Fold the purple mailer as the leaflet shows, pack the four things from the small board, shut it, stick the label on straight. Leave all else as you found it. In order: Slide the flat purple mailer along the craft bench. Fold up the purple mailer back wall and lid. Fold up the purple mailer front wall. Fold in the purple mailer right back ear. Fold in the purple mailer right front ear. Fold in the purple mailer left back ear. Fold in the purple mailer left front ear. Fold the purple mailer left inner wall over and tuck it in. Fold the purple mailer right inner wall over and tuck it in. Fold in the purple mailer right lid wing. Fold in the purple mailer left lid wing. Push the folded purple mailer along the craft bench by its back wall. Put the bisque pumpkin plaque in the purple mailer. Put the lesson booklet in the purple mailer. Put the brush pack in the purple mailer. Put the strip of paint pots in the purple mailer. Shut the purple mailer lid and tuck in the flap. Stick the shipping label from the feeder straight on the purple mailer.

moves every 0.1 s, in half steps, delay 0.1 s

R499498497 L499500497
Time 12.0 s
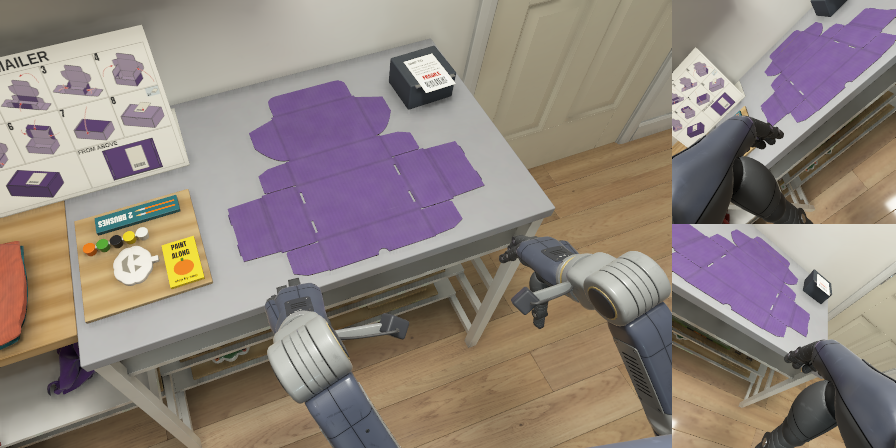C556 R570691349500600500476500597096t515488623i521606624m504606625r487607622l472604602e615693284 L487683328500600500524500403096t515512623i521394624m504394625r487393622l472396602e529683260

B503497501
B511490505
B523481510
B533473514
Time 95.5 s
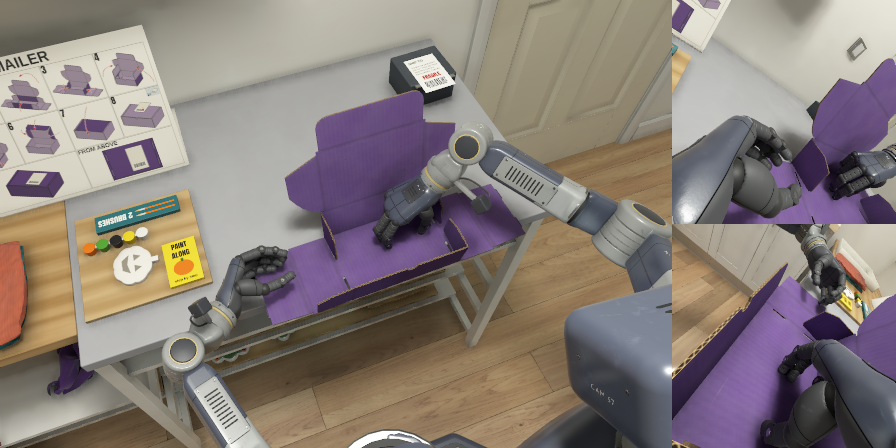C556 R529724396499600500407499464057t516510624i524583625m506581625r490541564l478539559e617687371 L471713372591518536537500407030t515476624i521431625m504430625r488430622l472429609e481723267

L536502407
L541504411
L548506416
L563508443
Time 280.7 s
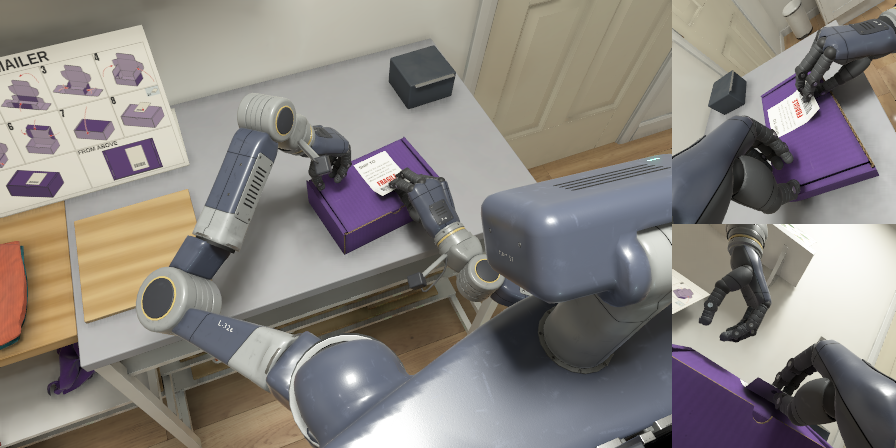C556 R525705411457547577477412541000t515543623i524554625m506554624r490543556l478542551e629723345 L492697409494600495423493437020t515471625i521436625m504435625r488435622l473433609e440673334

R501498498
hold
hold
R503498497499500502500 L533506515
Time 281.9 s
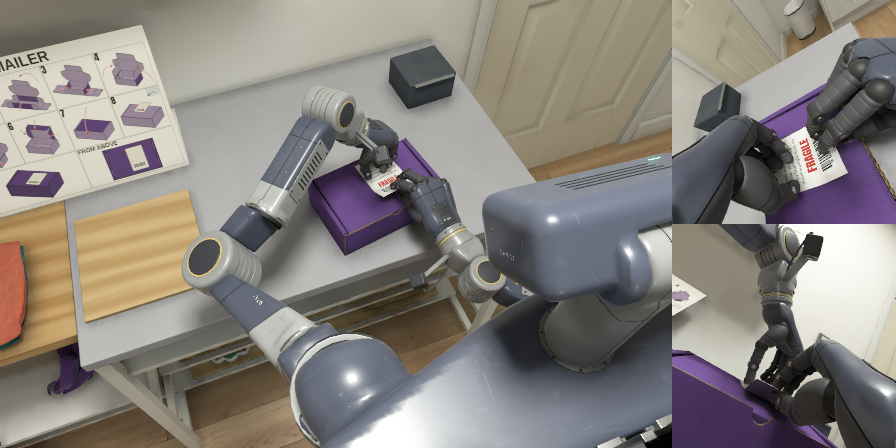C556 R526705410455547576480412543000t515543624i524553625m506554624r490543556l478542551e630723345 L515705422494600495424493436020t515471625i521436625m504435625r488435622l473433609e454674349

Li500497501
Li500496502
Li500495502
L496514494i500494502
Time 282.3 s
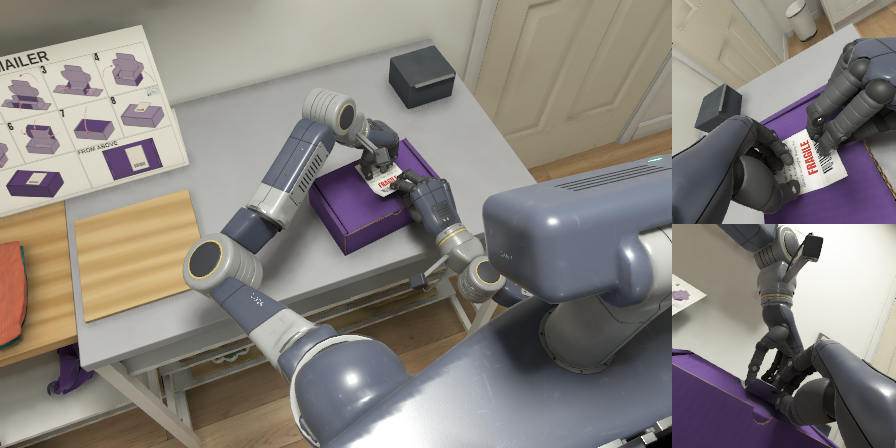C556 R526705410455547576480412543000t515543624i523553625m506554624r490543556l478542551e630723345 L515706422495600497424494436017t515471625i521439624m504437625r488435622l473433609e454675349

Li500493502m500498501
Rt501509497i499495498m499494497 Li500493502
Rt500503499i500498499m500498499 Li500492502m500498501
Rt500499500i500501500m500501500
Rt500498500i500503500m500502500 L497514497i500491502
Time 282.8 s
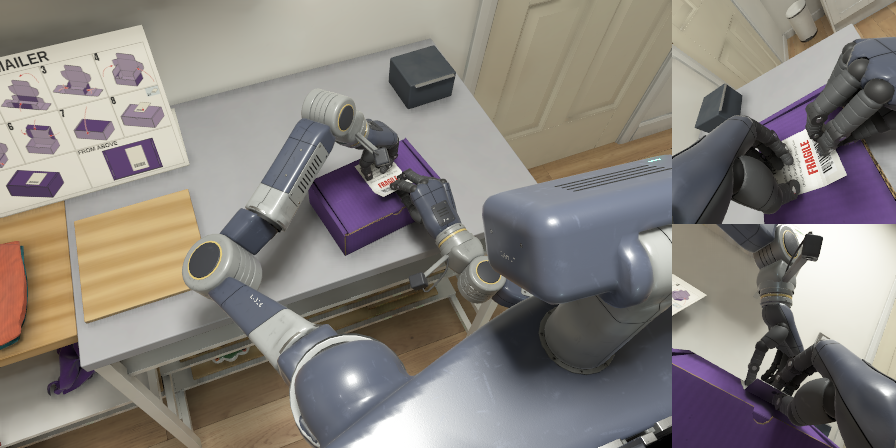C556 R526705410455547576480412543000t515542624i524553625m506554624r490543556l478542551e630723345 L515706422496600497424495436018t515471625i521439625m504436625r488435622l473433609e454675348

Rt500497500i500504500m500504500
Rt500497499i500505500m500505500 Li500490503
Rt501493500i500505501r500498503l501498502
Rt501493500m500503501r500497504l501497503 Li500489503m500498502
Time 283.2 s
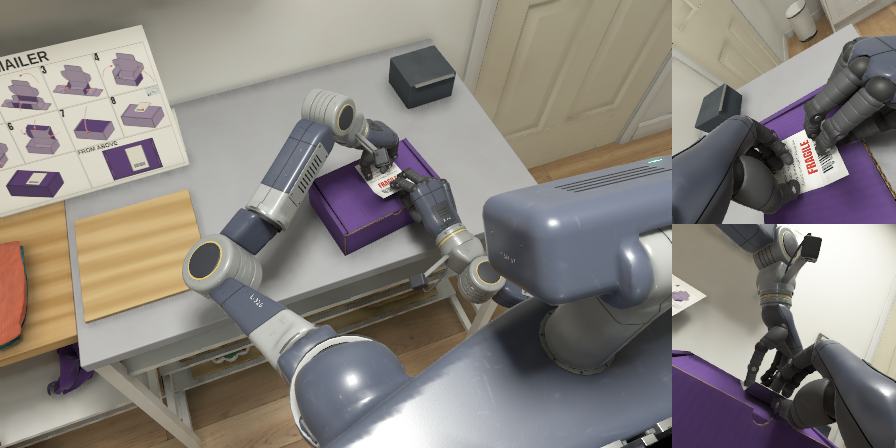C556 R526705410455547576480412543003t514538624i524556625m506557624r490543556l478542551e630723345 L515706422495600497424495436018t515471625i521438625m504436625r488435622l473433609e454675348

Rt501494500i500502500r500498507l500498505
Rt502496500i500501500 Li500488502
Rm500501500r500500504l500500503
R502498494500500500500t501496500 Lm500498501
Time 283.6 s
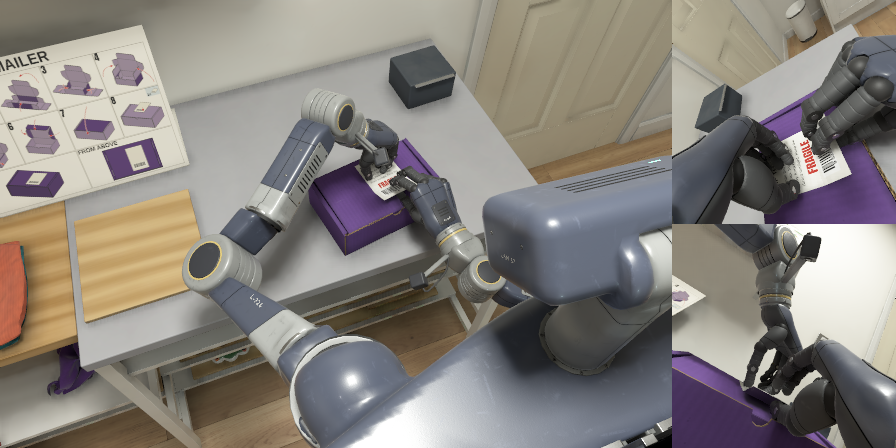C556 R526704410455547576480412543012t515533624i524561625m506561625r490540563l478539556e629723345 L515706422496600497424495436019t515471625i521438625m504436626r488435622l473433609e454675348

R503494493r500500502l501500502 Li501487502
R504494489t501496501r500500502 Lm499498501
R507496483l500500502
R509496482t501499500 Li501487502
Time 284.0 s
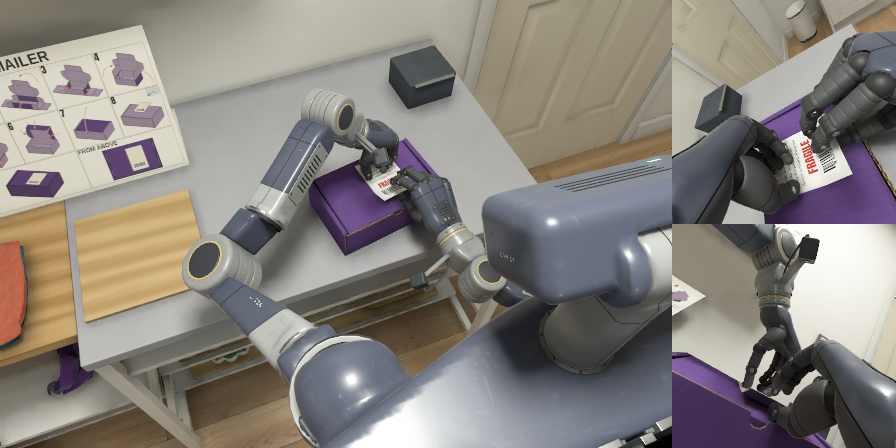C556 R526704410455547576480412543016t515530624i524561626m506561625r490540565l479539558e630723345 L515706422496600497423495436019t515471625i521437625m504436625r488435622l473433609e454675348

R507496481l500500501 Li500487502
R507496481t500500499 Li500488502m500498501
R507496481t500501500 Li499490502
R510496480 Li499492502
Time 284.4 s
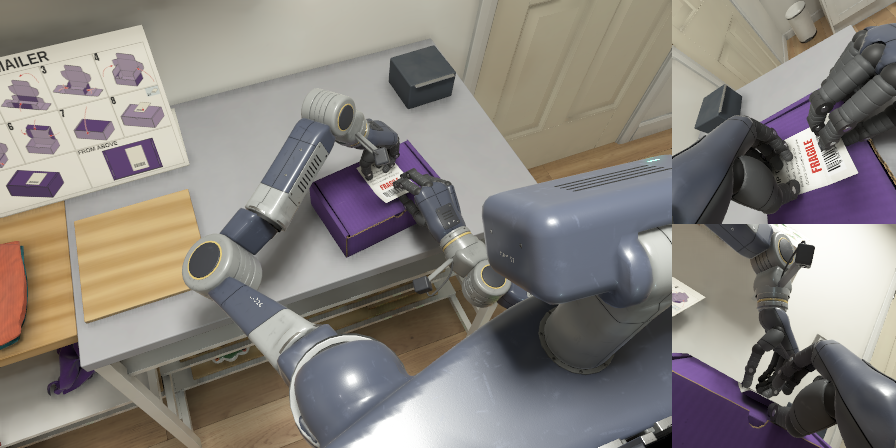C556 R527704407455547576480412543016t516529625i524561626m506561625r490540566l479539560e632722346 L515706422496600497423495436021t515471625i522433625m503436625r488435622l473433609e454675348

R510498485t500502500 Li499493502
R509498488t499502500
R506498490 Li500494501
R505498493 Li500495501m501500500
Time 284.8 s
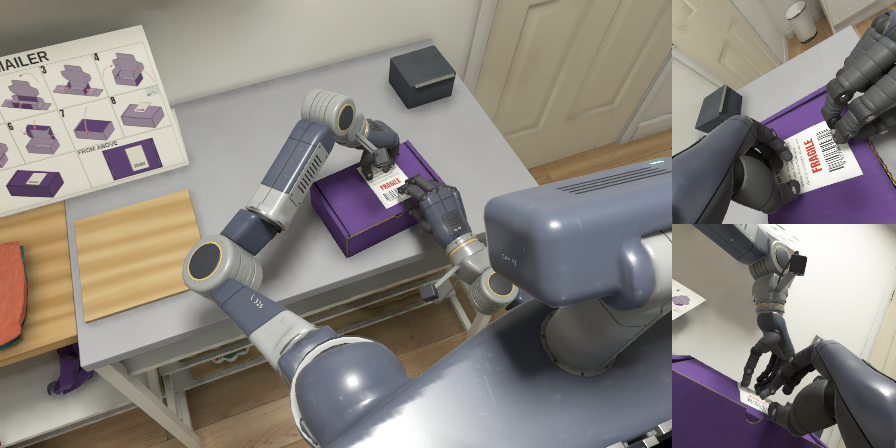C556 R529703403455547576480412543015t516531624i524561626m506561625r490540566l479539560e635720347 L515706422496600497423495436022t515471625i521433626m504435626r488435622l473433609e454675348

hold
Li500496501
hold
Li499497501
hold
R497502501 Li499497501m500500499
Li500498501
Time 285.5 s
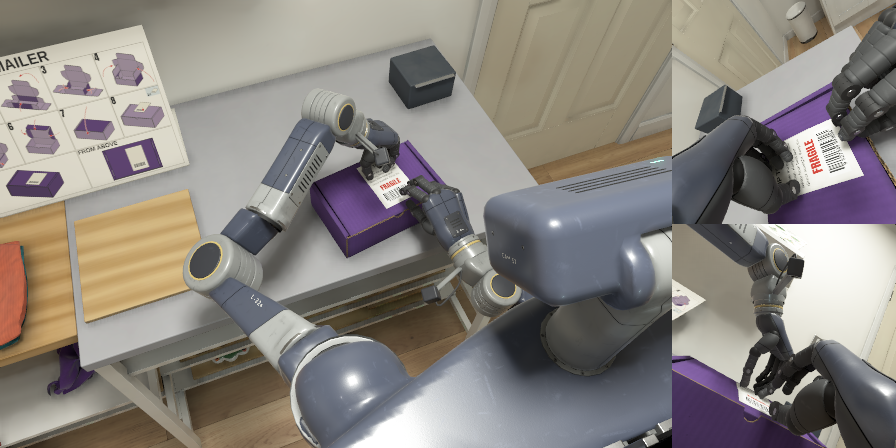C556 R530702403455547576480412543014t515532625i524561626m506561625r490540566l479539560e635719348 L516706422496600497423495436021t515471625i521434626m505435626r488435622l473433609e454675349

hold
hold
R521466512491500495500t500492500i500508500m500508500 L493496497i500498501
R543436527482500486500t500484500i500517500m500517500 L493478495e498476506
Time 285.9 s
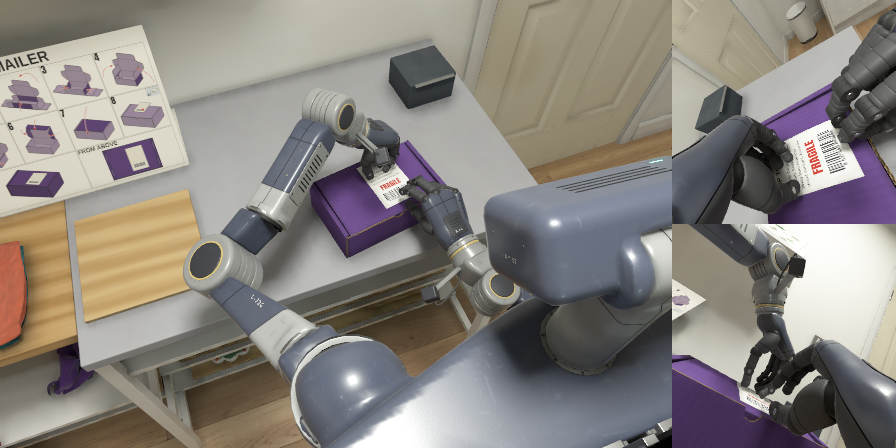C556 R530703403455547576480412543014t515532625i524561626m506561625r490540566l479539560e635719348 L516706422496600497423495436021t515471625i521434626m505435625r488435622l473433609e454675349

R559444542480498486500t500479500i500522500m500521500 L497476497i500501500
R565468553480498486500m500515500 L503486493i500503499
R568478563480500486500 L515494472
R567480565480500486500 L526498450i500502499
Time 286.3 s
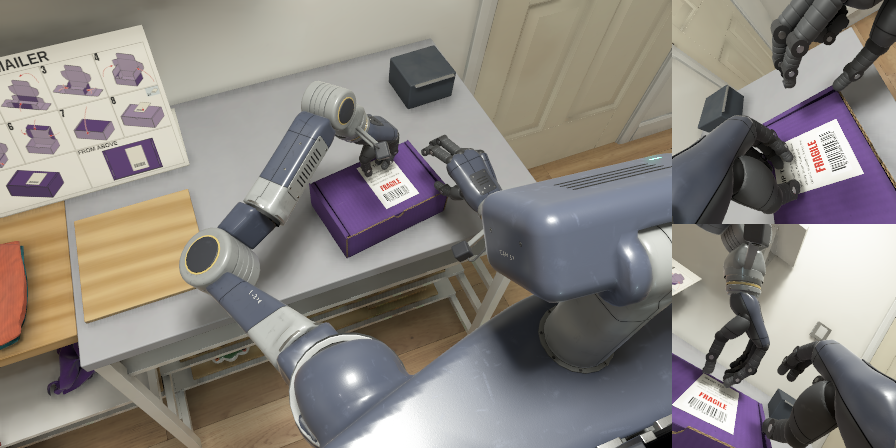C556 R543693414461564567470423556057t515511625i524583626m506583625r490540566l479539560e641715350 L515702421494600496424493436021t515471625i521434626m505435625r488435622l473433609e453672349

R567482565480500486500 L527508446500502500500
R568482567479500488500 L524518456
R568480567479498488500e567378531 L515528474
R564482561481500488500e557378520 L504530491e497512492
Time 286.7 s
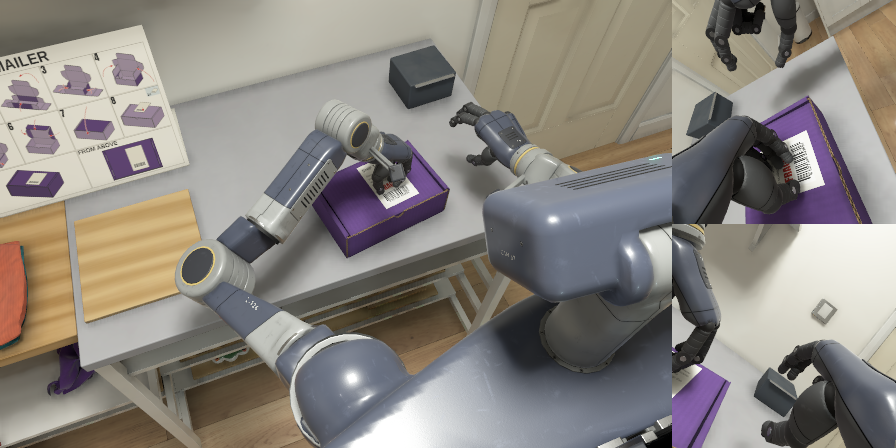C556 R559689429468577556462436567059t515510625i524584626m506584625r490540566l479539560e655696360 L521705411494600496423493437020t515471625i521436626m505435625r488435622l473433609e451675346

R537488536488500493500 L499520497
R511496511 L495510496m499500501
L490476494503492499500
L480444490507484494500i500498501
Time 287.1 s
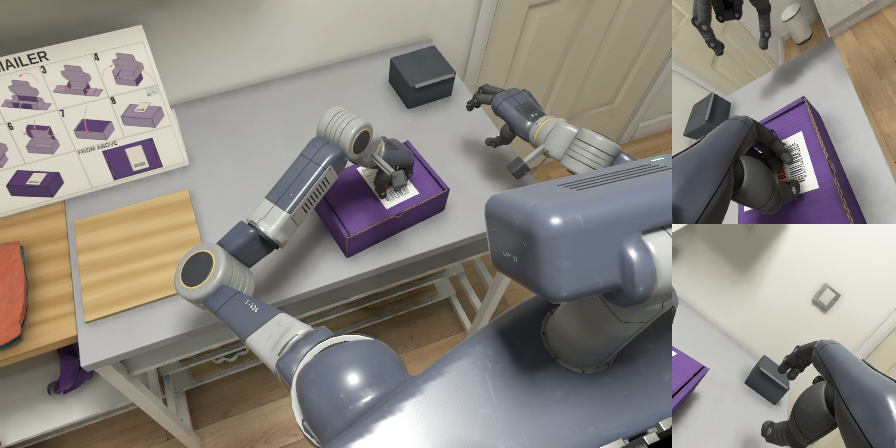C556 R566687435471582549459443571059t515510625i524584626m506584625r490540566l479539560e663679363 L521706411495600497424494436020t515471625i521436625m504436625r488435622l473433609e451677345

L457440479513480490500
L431460467513480490500e450510435
L416476461512480492500e449518422
L414484462512482492500i500501500e457526417
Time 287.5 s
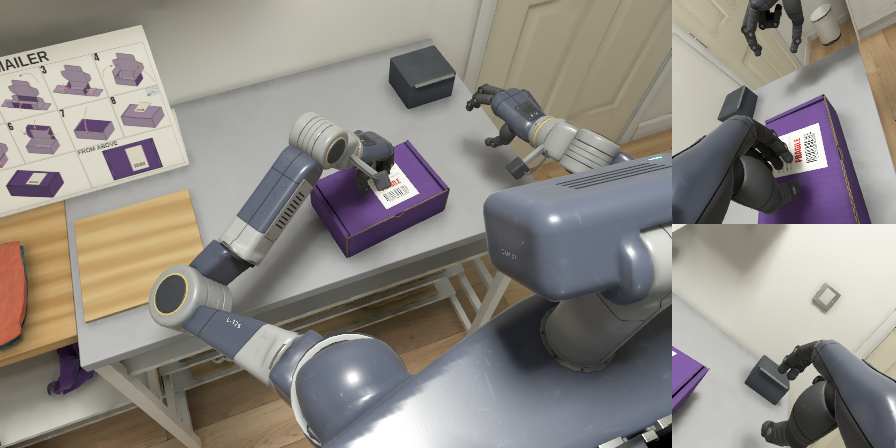C556 R566687435471582550459443571059t515510625i524584626m506584625r490540566l479539560e663679363 L513696408501600504433504426020t515471625i521435626m504436625r488435622l473433609e443677336

L413488464510482491500e467532414
L414488462510482491500e476532413
L415488460510482491500e482532414
L416488463512482492500e491532417
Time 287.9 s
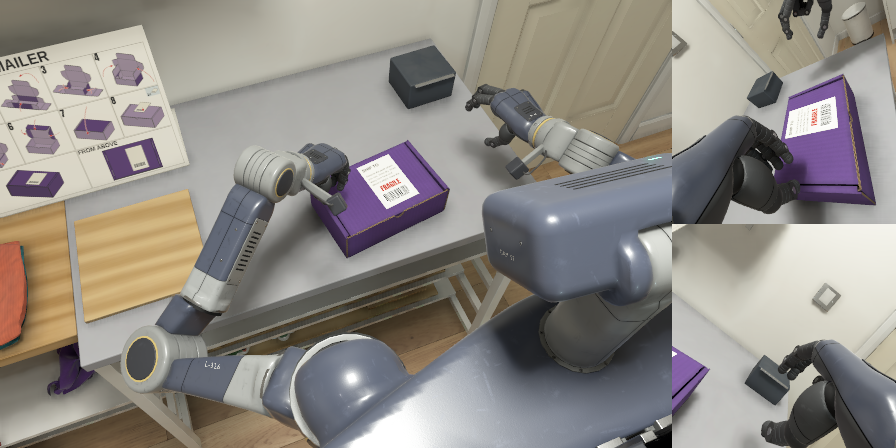C556 R566687435472582550459443571059t515510625i524584626m506584625r490540566l479539560e663679363 L492693399508599514446516417020t515471625i521436626m504436625r488435622l473433609e435683317

L416488463511482494500e499532420
L421488465509484493500e504528429
L451494477504490495500
hold
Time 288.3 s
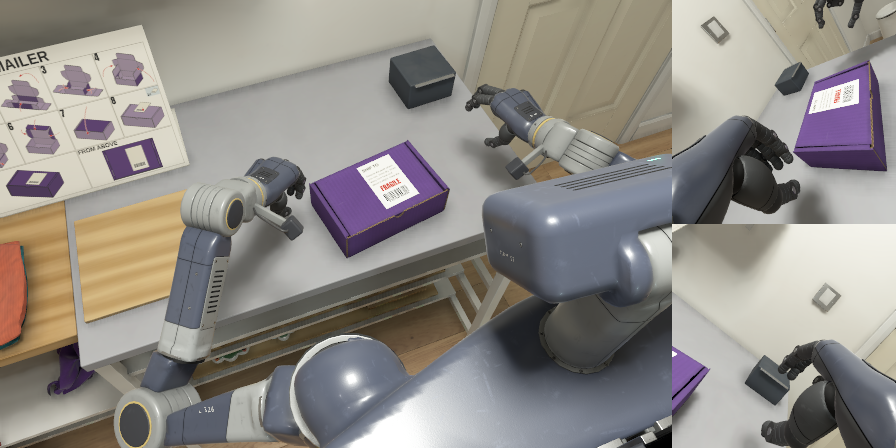C556 R566687435472582550459443571059t515510625i524584626m506584625r490540566l479539560e663679363 L474690392511597523458526413020t515471625i521436626m504436625r488435622l473433609e434690299

L500500500500500500500
hold
L501498498
hold
hold
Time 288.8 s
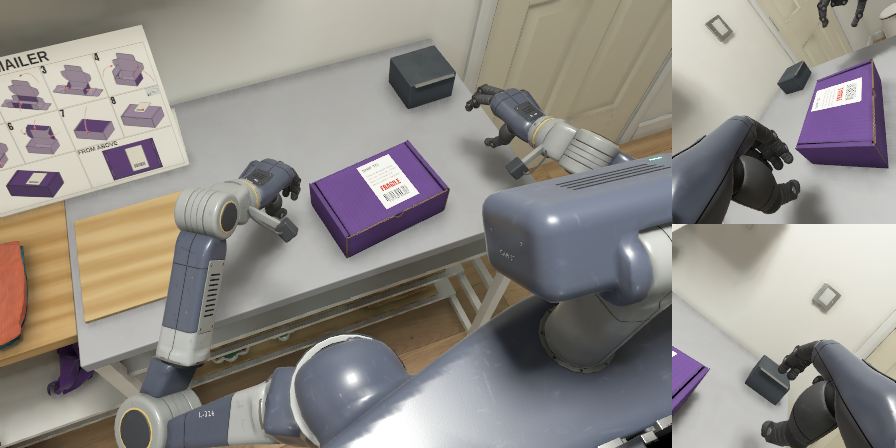C556 R566687435472582550459443571059t515510625i524584626m506584625r490540566l479539560e663679363 L474691392511597523459526413020t515471625i521436626m504436625r488435622l473433609e435691297

R501498496
hold
R501498496
hold
R501498498
hold
L498496495t500507500i500492500m500492500r500493500l500492500
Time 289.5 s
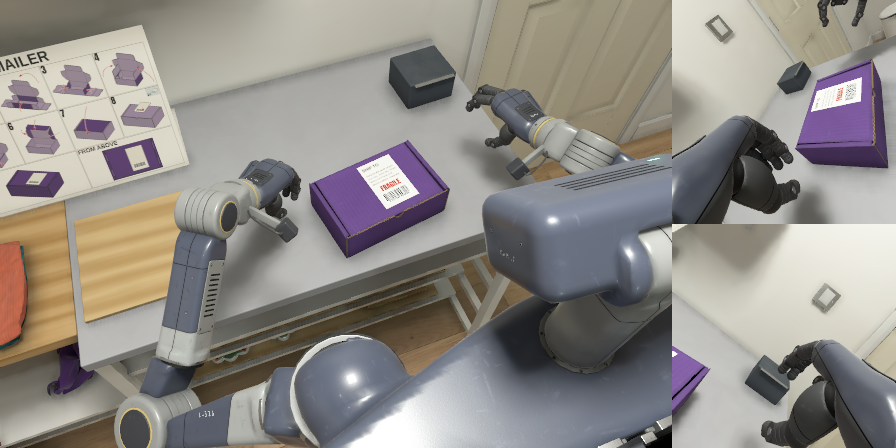C556 R566687435472582550459443571059t515510625i524584626m506584625r490540566l479539560e663679363 L474691392511597523459526413020t515471625i521436626m504436625r488435622l473433609e435691297

L496492488t500516500i500484500m500485500r500485500l500484500
L495488481t500519500i500481500m501484500l500484501
L493488480m501487500r500487500
L491488479m500493500l500496500
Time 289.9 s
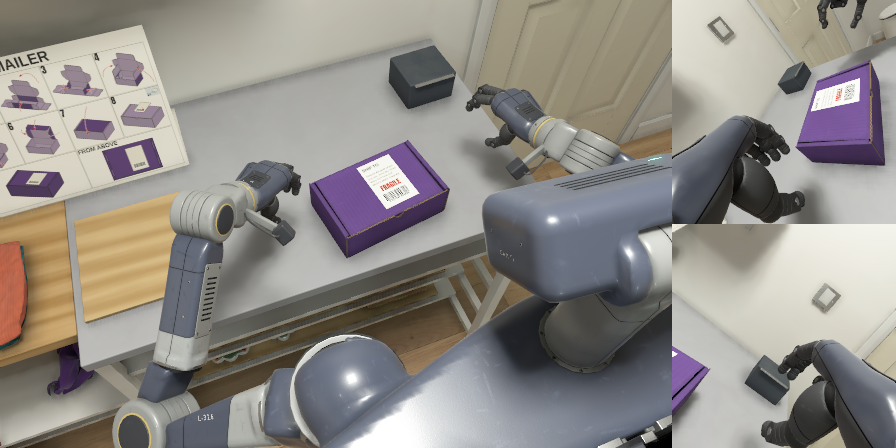C556 R566687435472582550459443571059t515510625i524584626m506584625r490540566l479539560e663679363 L473689389511597524459526413052t515487625i521419626m504420626r488421622l472417610e434691296

L491488479l500497499
L493488480
L492488482
L492488482
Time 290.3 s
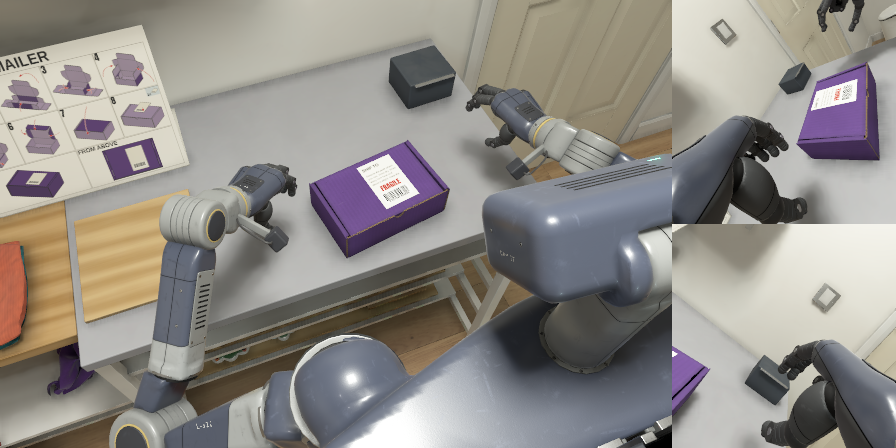C556 R566687435472582550459443571059t515510625i524584626m506584625r490540566l479539560e663679363 L471686385511597524459526413060t515491625i521416626m504416626r487415622l472413609e434691293

L493488480
L495490485
L497494492
hold
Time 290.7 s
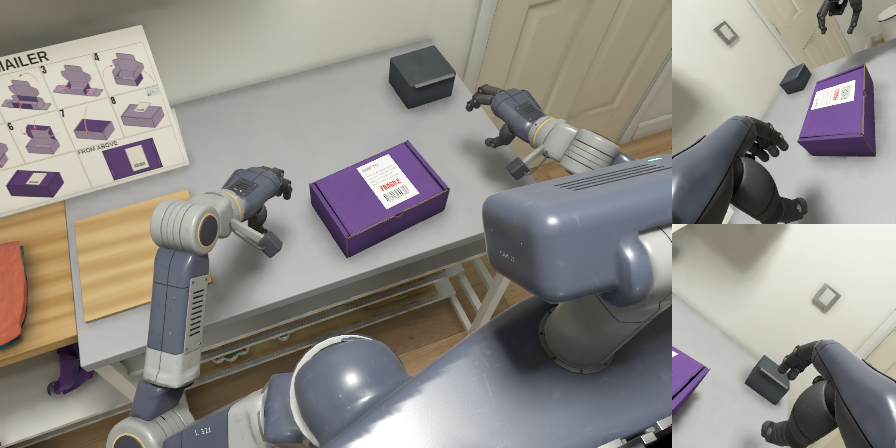C556 R566687435472582550459443571059t515510625i524584626m506584625r490540566l479539560e663679363 L469684382511597524459526413060t515491625i521416626m504416626r487415622l472413609e434690291

L501500498
hold
hold
hold
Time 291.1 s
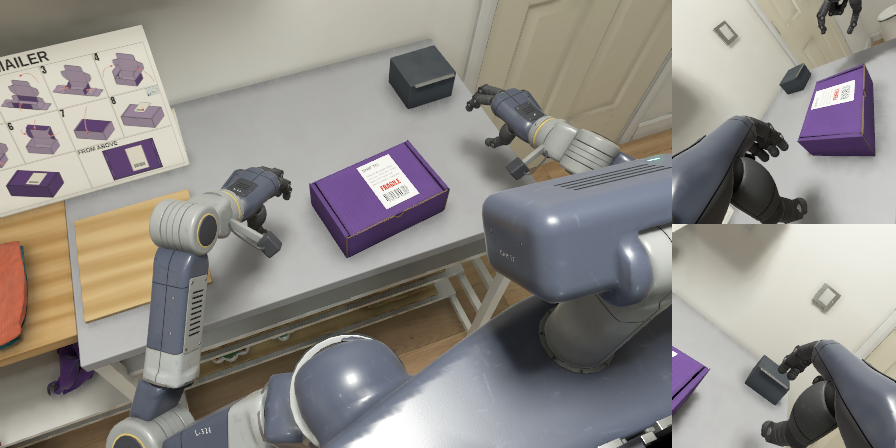C556 R566687435472582550459443571059t515510625i524584626m506584625r490540566l479539560e663679363 L469684382511597523459526413060t515491625i521416626m504416626r487415622l472413609e434690291

hold
hold
hold
hold
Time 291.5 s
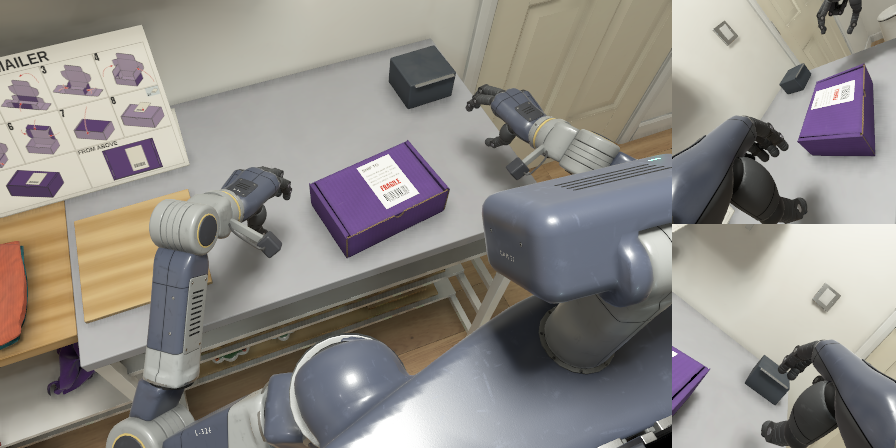C556 R566687435472582550459443571059t515510625i524584626m506584625r490540566l479539560e663679363 L469684382511597523459526413060t515491625i521416626m504416626r487415622l472413609e434690291

done
